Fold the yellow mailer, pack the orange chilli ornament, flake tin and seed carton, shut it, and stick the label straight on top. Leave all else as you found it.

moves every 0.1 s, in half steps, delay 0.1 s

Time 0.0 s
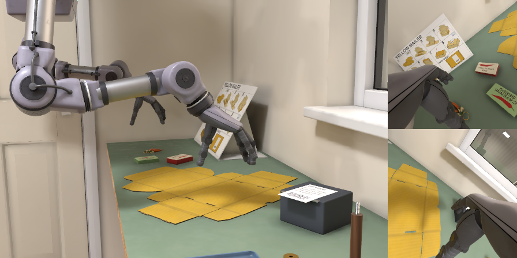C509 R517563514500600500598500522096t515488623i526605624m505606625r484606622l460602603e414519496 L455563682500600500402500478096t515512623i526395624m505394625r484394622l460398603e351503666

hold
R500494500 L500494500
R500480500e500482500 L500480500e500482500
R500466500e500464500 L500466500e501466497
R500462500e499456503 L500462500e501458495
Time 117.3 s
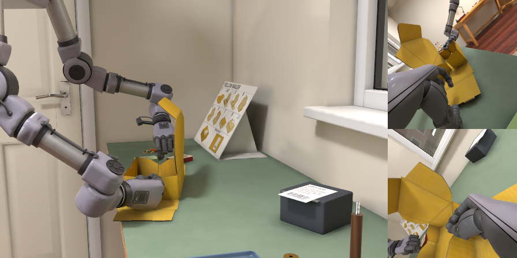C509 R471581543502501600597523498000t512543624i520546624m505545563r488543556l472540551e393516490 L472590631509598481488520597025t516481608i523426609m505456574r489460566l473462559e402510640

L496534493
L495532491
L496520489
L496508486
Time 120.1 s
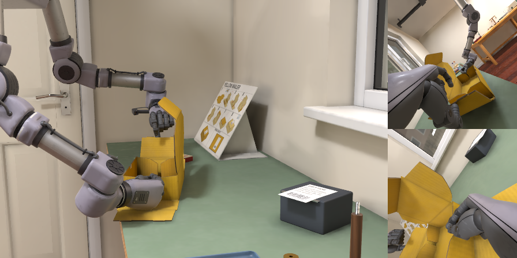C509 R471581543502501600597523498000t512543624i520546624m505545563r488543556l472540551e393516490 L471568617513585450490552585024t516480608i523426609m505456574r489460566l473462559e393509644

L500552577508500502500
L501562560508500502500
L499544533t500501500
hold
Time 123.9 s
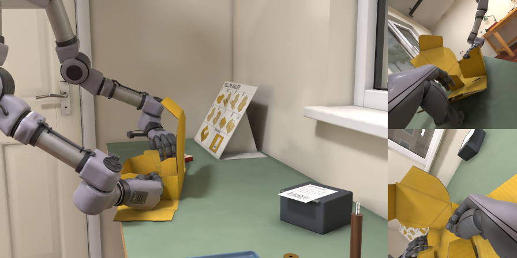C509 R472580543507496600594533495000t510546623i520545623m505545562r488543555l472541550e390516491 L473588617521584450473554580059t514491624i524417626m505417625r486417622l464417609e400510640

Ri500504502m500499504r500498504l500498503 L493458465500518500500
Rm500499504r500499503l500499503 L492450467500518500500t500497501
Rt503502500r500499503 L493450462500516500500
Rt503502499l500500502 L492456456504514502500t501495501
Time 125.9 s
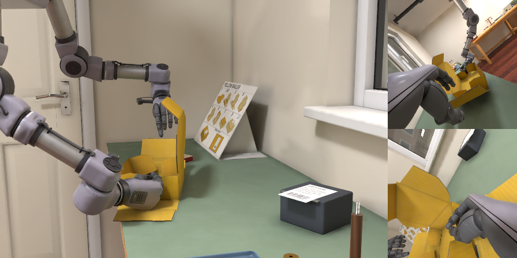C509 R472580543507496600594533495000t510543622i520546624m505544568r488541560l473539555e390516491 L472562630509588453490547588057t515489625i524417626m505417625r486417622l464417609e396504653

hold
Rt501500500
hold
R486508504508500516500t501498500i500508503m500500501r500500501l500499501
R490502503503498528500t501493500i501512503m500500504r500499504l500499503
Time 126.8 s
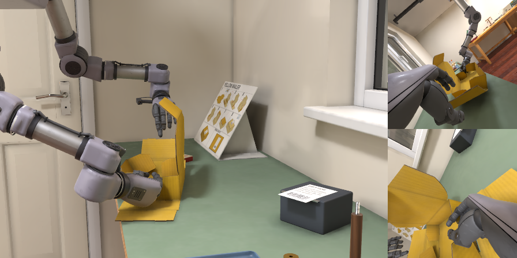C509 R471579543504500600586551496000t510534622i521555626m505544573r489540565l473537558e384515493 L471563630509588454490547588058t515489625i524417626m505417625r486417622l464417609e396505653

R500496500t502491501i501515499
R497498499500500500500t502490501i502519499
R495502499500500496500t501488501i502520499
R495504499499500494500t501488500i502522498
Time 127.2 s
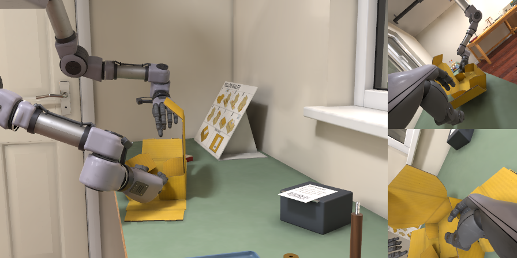C509 R471578543503503600583556496014t513525624i522566625m505544574r489540566l473537560e383515494 L471563630509588454490547588058t515489625i524417626m505417625r486417622l464417609e396504653

R496504498500500496500t501489500i503526498
R496506498500500496500t501491500i503526498
R496506498500500496500t500495500i502525498
R497504499501500495500t500498500i501513499
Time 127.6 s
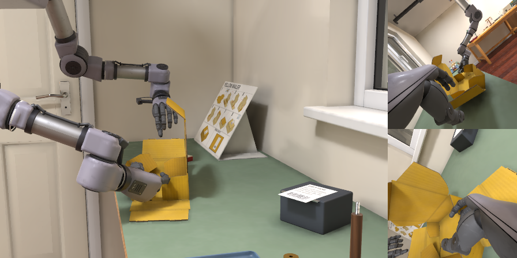C509 R470578543503504600586551496037t514512624i524585623m505544574r489540566l473537560e382515493 L471563630509588454490547588058t515489625i524417626m505417625r486417622l464417609e396504653

R498500501501500495500i499492503
R496500500500500496500t501500500i499485504
R496498500500500496500i499486503
R496498500500500493500
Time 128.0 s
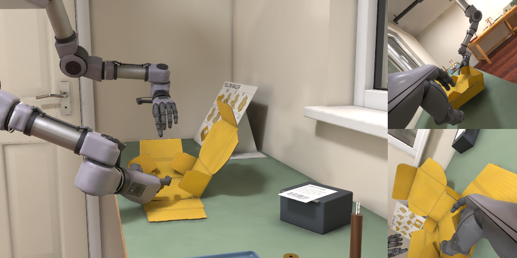C509 R470578543503503600588548496042t515510624i524590624m505544574r489540566l473537560e382515492 L471563630509588454490547588058t515489625i524417626m505417625r486417622l464417609e396504653

R497500499500500493500
R497500499499500494500
R497500499500500496500
R496500500501500495500t500499500i500499500
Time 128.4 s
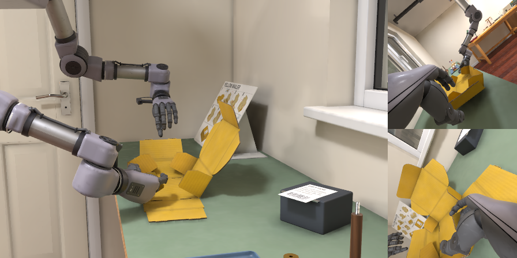C509 R469578543503503600590544496038t515510624i524583625m505544574r489540566l473537560e382515492 L471563630509588454490547588058t515489625i524417626m505417625r486417622l464417609e396504653

R496500500500500493500t500503500i500497500
R497500499499500491500i500495500r500500499l500500499
R497504499499500487500t500510500i499489499m500500497r500500497l500500498
R500506500499500482500t500513499i499487498l500500497
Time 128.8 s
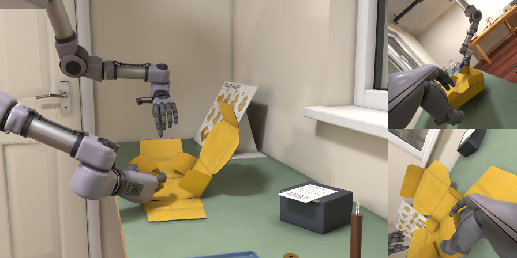C509 R468578543503503600592539496035t515512624i524580625m505544574r489540566l473537560e382515491 L471563630509588454490547588058t515489625i524417626m505417625r486417622l464417609e396504653

R500508500499500479500t500499500i500500501m500500501r500500501l500500501
R500506500499500479500t500497500i500502501
R502506499500500484500t500499501i500500501
R504504500501500490500t500504501
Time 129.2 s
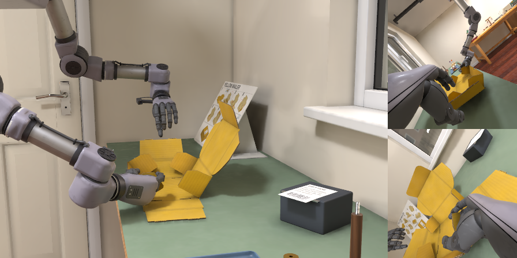C509 R468579543504504600596526496028t515516624i523575626m505544574r489540565l473537559e385515490 L471563630509588454490547588058t515489625i524417626m505417625r486417622l464417609e396504653

R503504501500500493500t500505500
R503504501499500494500t500503500i500497500
R503504501500500496500t500509498i499491498m500500498r500501498l500501498
R504502500500500496500t500512498i499488497m500500497r500500497l500500497
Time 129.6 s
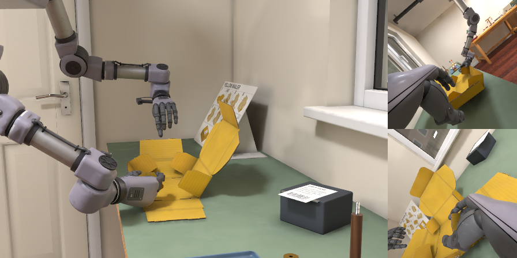C509 R469580543504504600598520495022t516520624i523571626m505544574r489540566l473537560e388515490 L471563630509588454490547588058t515489625i524417626m505417625r486417622l464417609e396504653

R502504499500500496500t500515497i499487496m500500497
R502504499499500494500t499514497i499489497m500500497r500500497l500500498
R502506499500500493500i499492498m500500497r500500497l500500498
R502508499t497511497m500500497l500500498
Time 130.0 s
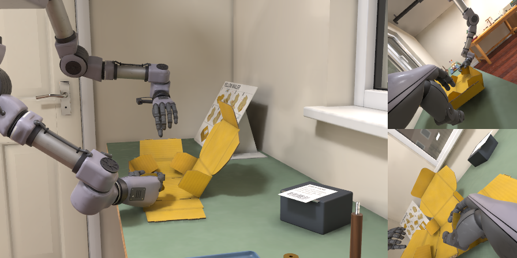C509 R470580543504504600598517495011t519527623i522562623m505544571r489540563l473537557e390516490 L471563630509588454490547588058t515489625i524417626m505417625r486417622l464417609e396504653

R501508497500500496500t495510498m500500497r500500497l500500498
R501508497501500497500m500500497l500500498
R499510498504500502500t496512497i499490497m500500497r500501497l500501498
R495512499507500508500
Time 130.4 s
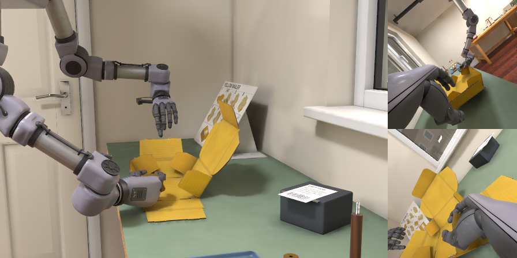C509 R471580543505504600599514494010t521528623i522561623m505544568r489540559l473538554e391516490 L471563630509588454490547588058t515489625i524417626m505417625r486417622l464417609e396504653

R490512499510500513500t495513497m500500497r500501498l500501498
R486512499511500514500r500501498
R484514500512502516500m500500497l500501498
R479516501513502518500m500500497r500501499
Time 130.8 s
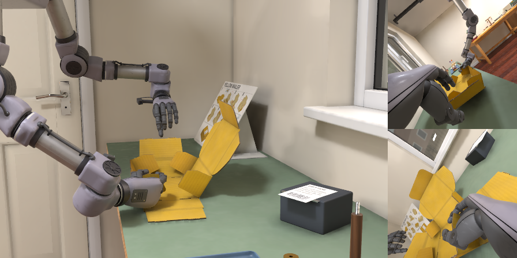C509 R471580543506499600597522495008t521529623i522560623m505545566r488541557l473539552e392516490 L472563630509588454490547588058t515489625i524417626m505417625r486417622l464417609e396504653

R477516500511502519500
R475518501511502519500
R477518500509502515500
hold
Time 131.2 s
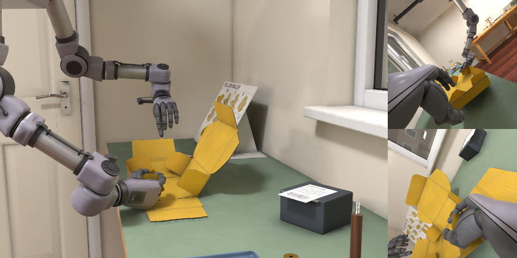C509 R470580544508492599595532495006t521531622i522560623m505545563r488542556l472539551e390516491 L472563630509588454490547588058t515489625i524417626m505417625r486417622l464417609e396504653

hold
hold
hold
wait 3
L449504484489490502500m500501500r500501500l500502500
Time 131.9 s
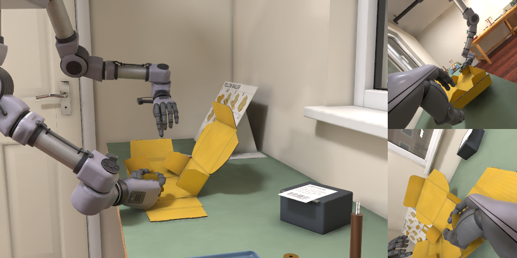C509 R471580544508493599594534495006t520531622i522560623m505545563r488542556l472539551e390516491 L472563630509588454490547588058t515489625i524417626m505417625r486417622l464417609e396504653

L409504469479482503500t500496500i500504500m500504500r500504500l501505500
L417506475481484504500m500505500r500505500l501506500
L470500490t500496500i500504500m500505500r500505500l501505500
R482518497 Lt500496500i500505500m500505500r500505500
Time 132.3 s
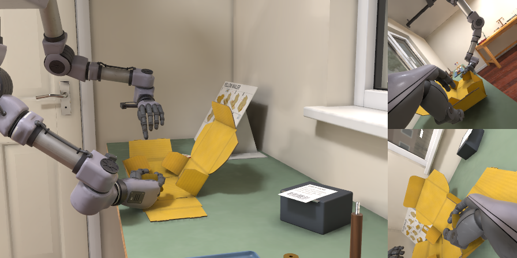C509 R470580544508493599594534495005t520532622i522560623m505545563r488542556l472539551e390516491 L460563625512583446482555581051t515486625i523420626m505421625r486421622l465422609e382503656

Lt500496500
Lt500495500m500501500
L496504500t500500499i500502500m500501500r500501500l501502500
L497514490t500498500i500505500m500504500r500504500l501506500
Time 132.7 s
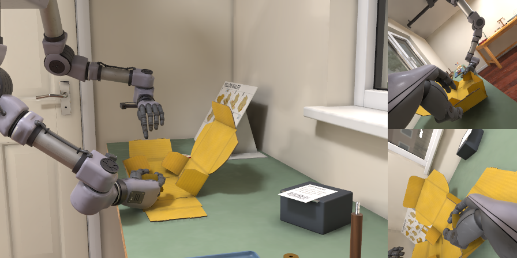C509 R470580544509493599594534494005t520532622i522560623m505545563r488542556l472539551e389516491 L460563625512583446482556581042t515482625i523424626m505424625r487425622l466424609e382503656

L497526483t500495500i499508500m500508500r501508500l502509500
L498534478t500491500i499510499m500510500r501510500l502510500
L497536479t500489500i499507500r500505500l501505500
L497536476503498501500t500494500i499506500m500505500r500505500l501504500
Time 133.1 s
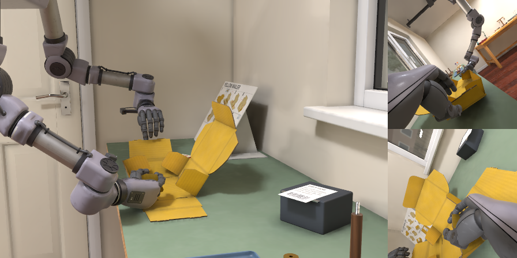C509 R470580544509493599594534494005t520532622i522560623m505545563r488542556l472539551e389516491 L461568621512583446482556581028t515476624i522433625m505433625r487433622l468434609e383505652

L497532479t500496500i500505500m500505500r500505500l501504500
L496524486t500496500i499506500m500505500r501506500l501504500
L498514492t500496500i499506500m500505500r501506500l501504500
Lt500496500i499506500m500505500r501506500l501504500
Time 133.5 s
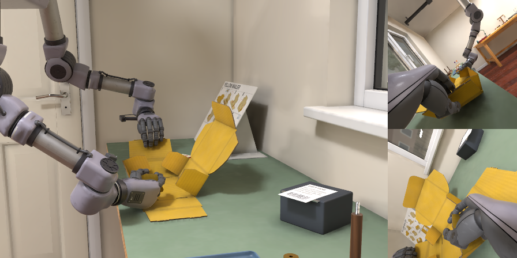C509 R470580544509493599594534494005t520532622i522560623m505545563r488542556l472539551e389516491 L461574618513584447481555581015t515470624i522440626m505439625r488439622l469438609e385508647

Lt500495500i499506500m500505500r501506500l501504500
Lt500495500i499506500m500505500r501506500l501504500
Lt500495500i500505500m500505500r501506500l501504500
Lt500495500m500505500l501504500
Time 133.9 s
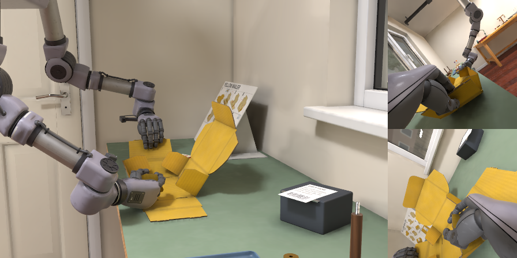C509 R470580544509493599594534494005t520532622i522560623m505545563r488542556l472539551e389516491 L461574617513584447481555581003t515464625i521446626m505445626r489446622l470443609e385508646

Lt500498500i500503499m500502500l501505500
Lt500493498i500506498m500501499r500502499l501507500
Lt501486495i499508497m500502498r500503499
Lt502482493i499510496m500503498r500504498
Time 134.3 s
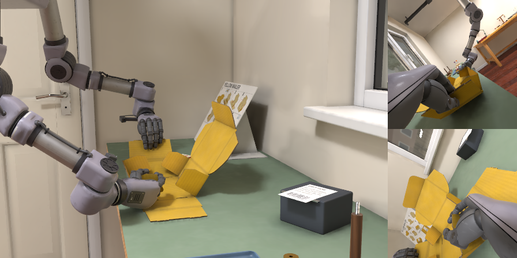C509 R470580544509493599594534494005t520532622i522560623m505545563r488542556l472539551e389516491 L461574617513584447481555582000t515463625i521449626m505448625r489449622l471449609e385508646

Lm500503498
Lt502482493i499511496m500504498l500502499
L496502500
R482516497t497507498i499493498l500501500 Lr500503499
R485514498t499502500i500498500 Lm500503499l500501500
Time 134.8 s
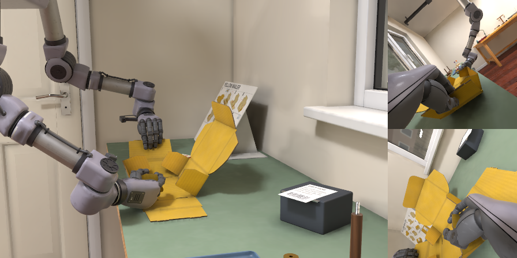C509 R470580544508493599594534495005t520532622i522560623m505545563r488542556l472539551e389516491 L461574617513584447481555582000t515462624i521450626m505449624r489449622l471450609e385508646

R487508498t500499500i500501500l500499500
R489504497l500499500
R492498498t500499500
R496486500i500500499
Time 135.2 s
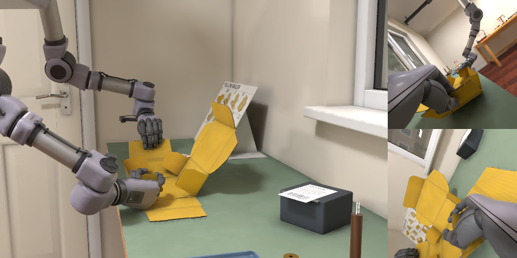C509 R470579544508492599593535495008t521530622i522562623m505545563r488542556l472539551e389516491 L461574617512584447481555582000t515462624i521450626m505449625r489449622l471450610e385508646

R498472501t499497500i500502500
R501458502t498492501i501509501m500499503r500499503l500499502
R503452501t496487501i501514502m500499506r500499505l500499504
R503450501t496484501i501516502r500499505l500499506
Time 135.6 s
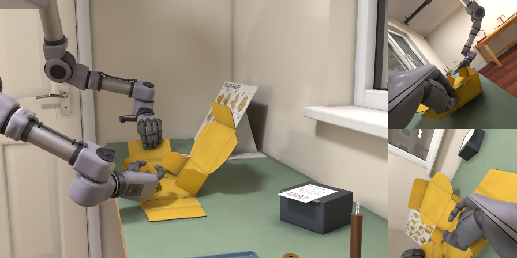C509 R470573544508491599593536495015t519525623i522567624m505544564r488542557l473538552e384515491 L460574617512584447481555582000t515462624i521450626m505449625r489449622l471450610e385508646

R503454501t497497501i500503501m500500506r500499506l500499505 Lt503481493i499510496m500502499l499502499
R508470498499498494500t498498501i500501501m500500506r500499505l500500504 L506500499500504500500
R513488494494494487500t499498500i500503500r500499504l500500503 L512500497500508500500
R518500491493492485500t499492500i501509500m500500503 L520500498500512500500l499500500
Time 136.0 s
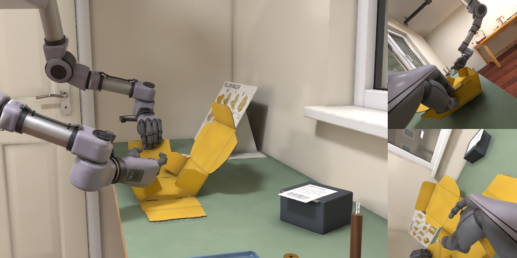C509 R471565544507491599594534496027t516517624i523575626m505543572r489540564l473538558e378514490 L461574617511584446483555582000t515463625i521450625m505449625r489450622l472451609e386509646

R518500491492494486500t500489500i501511500r500500501 L518502499500512500500
R516502492492494486500t500488500i501511500r500500501 L518502499500512500500l499499500
R516502492492494486500t500488500i501511500 L515502498500512500500
R518500491493492485500t500489500i501511500 L518500499500512500500
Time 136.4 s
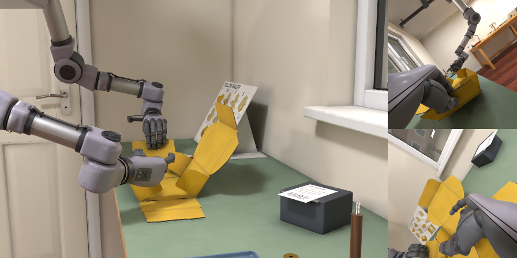C509 R474566542502497600597524499046t515505624i524588626m505543574r489540566l473538559e383515488 L464574617507583445490555583000t515463625i521450625m505449625r489450622l471451609e394509644

R516500492493492485500t500489500i501511500 L516500500500512500500
R518500491492494486500t500489499i501511499 L511500498
R516500492492494486500
R515500491492494486500
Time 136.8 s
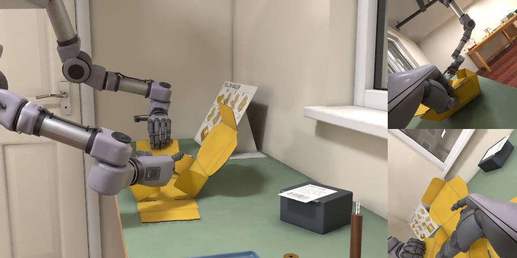C509 R478566540497502600599514503068t515490624i526603625m505543574r489540566l473538559e389515486 L467574617504583445495555583000t515463625i521450625m505449625r489451622l471450609e401509642

R514502492492494486500
R511500496495496491500
R504500500498498497500
hold
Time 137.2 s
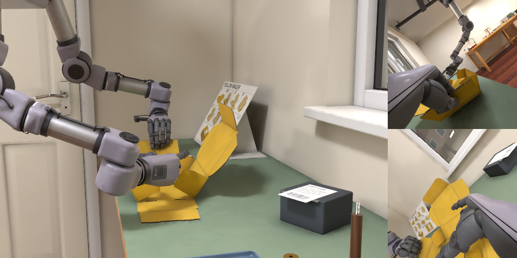C509 R480566539494507600600506506071t515488623i526605625m505543574r489540566l473538559e393515485 L467574617504583445495555583000t515463625i521450625m505449625r489451622l471450609e401509642

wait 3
R499500498 L502500499
R501502497
L503498501m500501500
hold
L502500499
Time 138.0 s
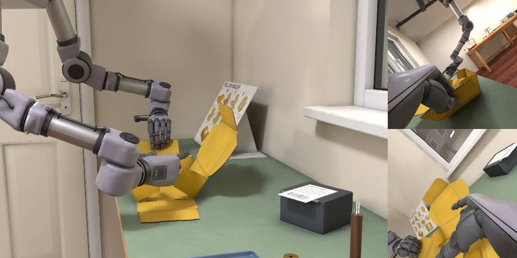C509 R480566539493507600600506506071t515488623i526605625m505543574r489540566l473538559e394515485 L467574617504583445495555583000t515463625i521450625m505449625r489451622l471450609e401509642

hold
R511506503500496500500
R530522507501488502500 L500500500
R539534511500486504500
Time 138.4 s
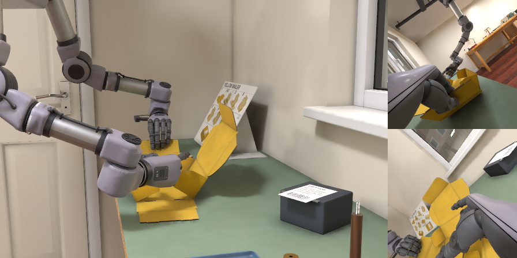C509 R481567539491507599599506508071t515488623i526605625m505543574r489540566l473538559e395515485 L467574616504583445495555583000t515463625i521450625m505449625r489451622l471450609e401509642

R526538512499490510500
R502536511497496514500
R489528504497500514500
R483518499496500509500t500501500i500499500
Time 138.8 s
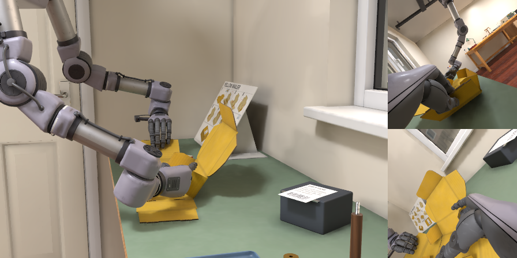C509 R485574541485506599598513514071t515488623i526605625m505544574r489540566l473538559e409515488 L467574617504583445495555583000t515463625i521450625m505449625r489451622l471450609e401509642

R476510496
R476508496500500496500t500502501i500496501
R484512496502500487500t500503501
R495512499502500487500t500505501i500495501
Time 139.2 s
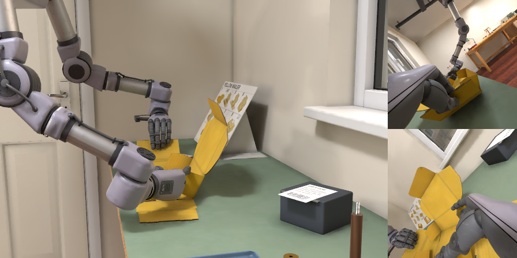C509 R481576541485507599598513514068t515490623i526602625m505544574r489540566l473538559e406515488 L467574617504583445495555583000t515463625i521450625m505449625r489451622l471450609e401509642

R500508500500500493500t500509502i499492502m500500499r500500499l500500499
Rt499515502i499487502m500500497r500500497l500500497
Rt499519502i499482502 Lt503480492i499509497
R500504500i499486501m500500497r500500497
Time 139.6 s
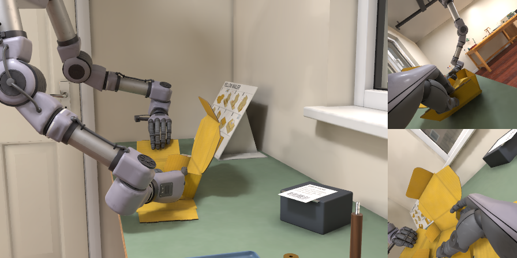C509 R481577541485507599599508514051t516501626i524591627m505544572r489540564l473538558e409515488 L467574617504583445495555583000t515463625i521450625m505449625r489450622l471450609e401509642

R500504500t499511500i499491500m500500497r500500497l500500498
Ri500495499m500500497l500500498
Rt499504499i500496499m500500497r500500497l500500498
R500502500t500508497i500492497m500500497r500500497l500501498
